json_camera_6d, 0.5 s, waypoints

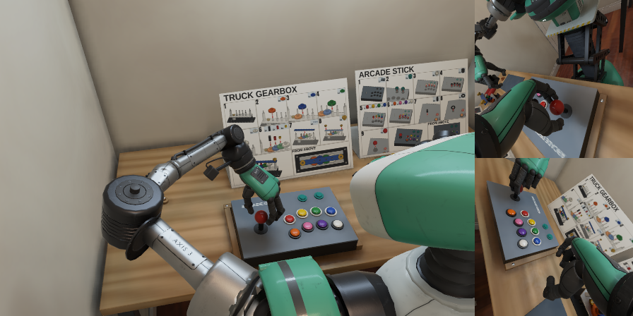R 357 98 920, 2 77 63, -78 -39 50, 29, tips 16 17 107, 16 77 107, 6 44 75, -10 40 66, -21 39 60. L 60 146 908, 1 78 62, -86 -31 40, 41, tips 14 -19 124, 24 -74 126, 6 -75 126, -10 -41 63, -22 -40 56. Base. Camera 789, -2 -78 -63
{"right": {"position": [0.357, 0.098, 0.920], "rotation": [-0.630, 0.498, -0.596, -0.776, -0.389, 0.496], "gripper": 0.029, "thumb": [0.016, 0.017, 0.107], "index": [0.016, 0.077, 0.107], "middle": [0.006, 0.044, 0.075], "ring": [-0.010, 0.040, 0.066], "little": [-0.021, 0.039, 0.060]}, "left": {"position": [0.060, 0.146, 0.908], "rotation": [-0.512, 0.540, -0.668, -0.859, -0.315, 0.404], "gripper": 0.041, "thumb": [0.014, -0.019, 0.124], "index": [0.024, -0.074, 0.126], "middle": [0.006, -0.075, 0.126], "ring": [-0.010, -0.041, 0.063], "little": [-0.022, -0.040, 0.056]}, "base": [0.000, 0.000, 0.000]}

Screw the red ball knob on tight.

{"right": {"position": [0.357, 0.098, 0.919], "rotation": [-0.630, 0.499, -0.595, -0.777, -0.389, 0.496], "gripper": 0.029, "thumb": [0.015, 0.017, 0.107], "index": [0.016, 0.077, 0.107], "middle": [0.006, 0.044, 0.075], "ring": [-0.010, 0.040, 0.066], "little": [-0.021, 0.039, 0.060]}, "left": {"position": [0.057, 0.147, 0.907], "rotation": [0.460, 0.551, -0.696, -0.888, 0.302, -0.348], "gripper": 0.040, "thumb": [0.015, -0.019, 0.124], "index": [0.024, -0.074, 0.126], "middle": [0.006, -0.074, 0.126], "ring": [-0.010, -0.041, 0.066], "little": [-0.022, -0.040, 0.059]}, "base": [0.000, 0.000, 0.000]}
